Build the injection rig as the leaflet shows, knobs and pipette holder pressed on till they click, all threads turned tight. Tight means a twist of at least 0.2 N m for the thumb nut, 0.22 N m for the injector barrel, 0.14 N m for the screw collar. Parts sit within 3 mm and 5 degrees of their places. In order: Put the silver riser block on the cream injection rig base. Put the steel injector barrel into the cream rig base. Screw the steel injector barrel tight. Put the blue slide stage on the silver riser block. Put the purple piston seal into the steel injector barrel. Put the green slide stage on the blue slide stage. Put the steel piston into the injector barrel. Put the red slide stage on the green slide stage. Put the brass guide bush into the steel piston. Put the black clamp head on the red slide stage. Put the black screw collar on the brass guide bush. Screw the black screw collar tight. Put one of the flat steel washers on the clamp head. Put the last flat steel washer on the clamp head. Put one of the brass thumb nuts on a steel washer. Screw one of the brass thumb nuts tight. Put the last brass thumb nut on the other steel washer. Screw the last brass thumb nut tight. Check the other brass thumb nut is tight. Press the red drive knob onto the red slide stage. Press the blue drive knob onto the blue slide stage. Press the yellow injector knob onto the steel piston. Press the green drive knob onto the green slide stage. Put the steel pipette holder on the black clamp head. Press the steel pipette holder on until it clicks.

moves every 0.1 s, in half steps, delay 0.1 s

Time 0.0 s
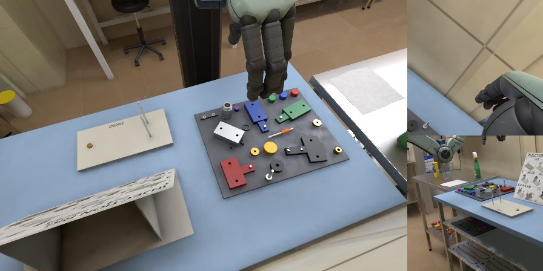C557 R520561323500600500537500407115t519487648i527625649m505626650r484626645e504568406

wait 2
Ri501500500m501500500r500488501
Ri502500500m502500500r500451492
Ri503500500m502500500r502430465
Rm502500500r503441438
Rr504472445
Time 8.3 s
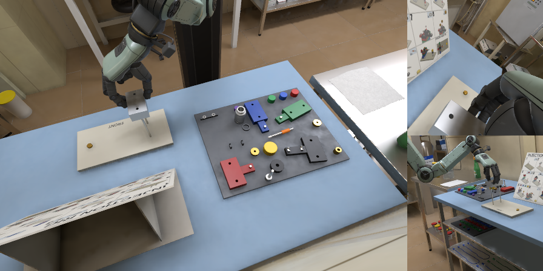C557 R449611349499600498405498469044t520524649i531587650m508587650r486551567e495592440

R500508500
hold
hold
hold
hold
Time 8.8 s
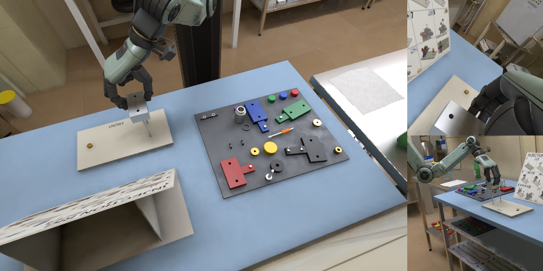C557 R449613349499600498405498469044t520524649i531587650m508587650r486551567e495592440

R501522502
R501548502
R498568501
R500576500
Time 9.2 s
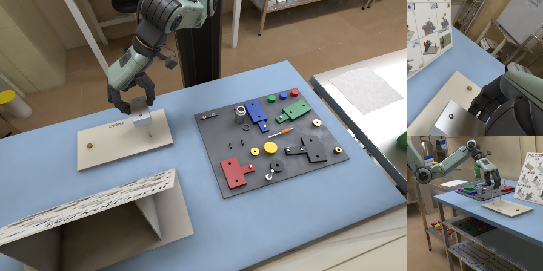C557 R449622349499600498405499469044t520524649i531587650m508587650r486551567e496594443

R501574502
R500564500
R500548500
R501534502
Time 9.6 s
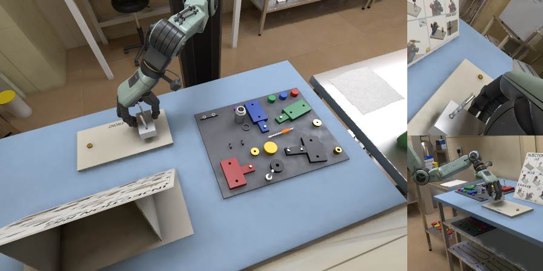C557 R449637349499600499405499469044t520524649i531587650m508587650r486551567e496595447

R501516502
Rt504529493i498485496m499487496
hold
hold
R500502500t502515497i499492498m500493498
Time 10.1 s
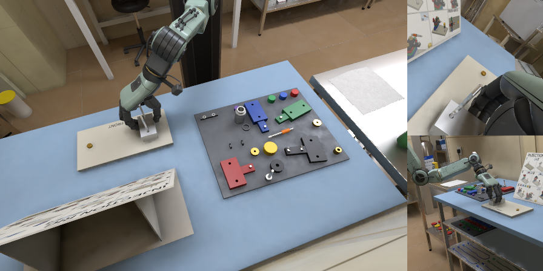C557 R449639350499600498405499469044t520524649i531587650m508587650r486551567e497595447

Rt499500500i501500500m501500500
Rt500499500
Ri500501500m500501500
Rt500499500
Ri499501500m499501500
Rt500496500i500505500m500505500r500500501
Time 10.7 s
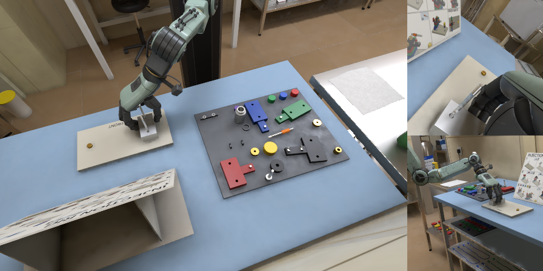C557 R449640350499600498405498469049t520521649i531589650m508589650r486551567e497596447

Rt500495500i500507500m500507500r500498505
Rt500497500i500504500m500504500r500499506
Rr500499506
R500498500r500499506
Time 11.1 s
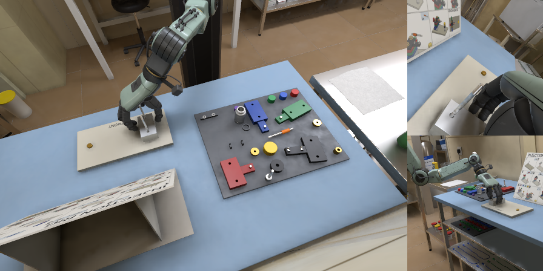C557 R449640350499600498405498469058t520517649i531595650m508595650r486550573e497596447

R500496500r500499506
Rr500499504
hold
hold
R500482500t499501500r500500501
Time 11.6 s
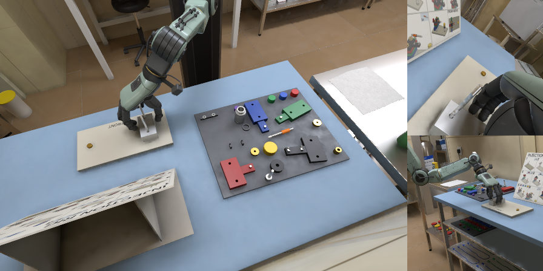C557 R449639350499600498405498469058t520517649i531595650m508595650r487549579e497596447

R500464500
R500448500
R500436500
R500430500502500499500
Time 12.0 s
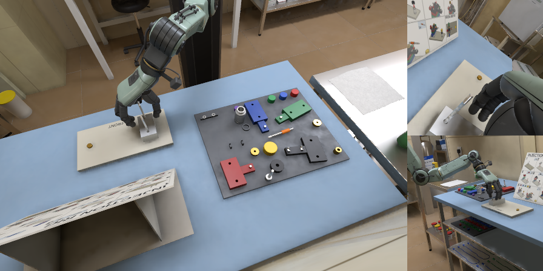C557 R449630350499600497405498469057t519518649i531595650m508595650r487549580e496595445

R500430500
R500436500
R500446500
R500470500
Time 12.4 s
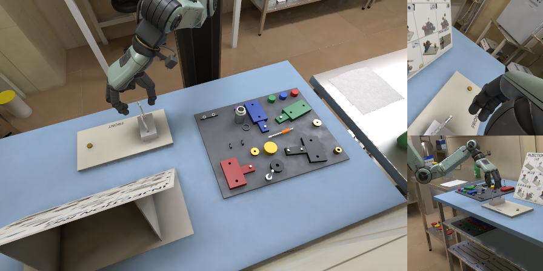C557 R449615350499600498405499469057t519518649i531594650m508595650r487549580e495593441

hold
hold
hold
hold
R505500496 B499500499
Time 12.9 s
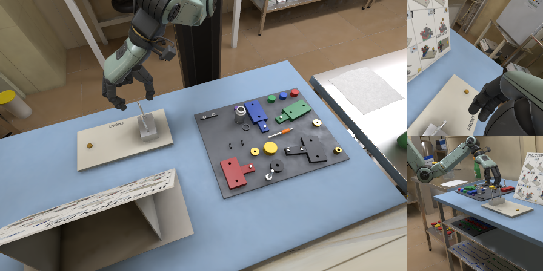C557 R449613350499600498405499469057t519518649i531594650m508595650r487549580e495592440

R508500492 B497500496
R509500490 B496500493
R512500488500498500500 B494500491
R518498482500496500500 B492500488
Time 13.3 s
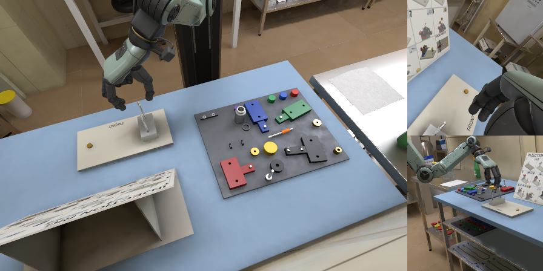C557 R448613350499600499405499470057t519518649i531594650m508595650r487549580e494592440

R525498477499496498500 B490500486
R530498472499496498500 B489500484
R535500470500494500500 B488500483
R540500466498494501500 B487500481
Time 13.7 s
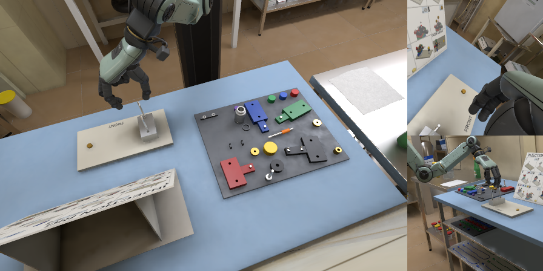C557 R445613350500600499404499471057t519518649i531595650m508595650r487549580e491590441

R545500462498494501500 B486500479
R548498458500492500500 B485500478
R550500458499492498500 B484500478
R553500456499492498500 B484500477
